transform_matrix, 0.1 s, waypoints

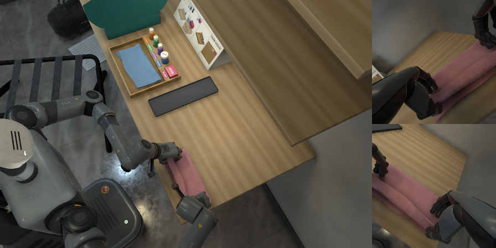R 431 -336 39, -29 18 -94, 93 -17 -32, 33, tips 17 22 124, 26 71 124, 6 71 124, -13 40 67. L 475 -136 33, 0 0 -100, -97 22 0, 33, tips 17 -22 124, 26 -71 125, 6 -71 124, -13 -40 67. Base. Camera 270 -472 1207, 28 33 -90, 79 -61 2
right matrix: 0.220 0.931 -0.291 0.431 0.968 -0.172 0.181 -0.336 0.119 -0.322 -0.939 0.039; gripper: 0.033; thumb: 0.017 0.022 0.124; index: 0.026 0.071 0.124; middle: 0.006 0.071 0.124; ring: -0.013 0.040 0.067
left matrix: -0.223 -0.975 0.002 0.475 -0.975 0.223 0.004 -0.136 -0.004 -0.002 -1.000 0.033; gripper: 0.033; thumb: 0.017 -0.022 0.124; index: 0.026 -0.071 0.125; middle: 0.006 -0.071 0.124; ring: -0.013 -0.040 0.067
base: 0.000 0.000 0.000

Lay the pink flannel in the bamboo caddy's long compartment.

right matrix: 0.217 0.919 -0.329 0.408 0.962 -0.144 0.232 -0.331 0.166 -0.366 -0.916 0.048; index: 0.025 0.072 0.124; middle: 0.006 0.072 0.124; ring: -0.013 0.041 0.066
left matrix: -0.231 -0.973 -0.002 0.452 -0.973 0.231 0.009 -0.131 -0.008 0.004 -1.000 0.039; gripper: 0.032; thumb: 0.016 -0.021 0.123; index: 0.026 -0.071 0.124; middle: 0.006 -0.072 0.124; ring: -0.013 -0.041 0.066
base: 0.000 0.000 0.001
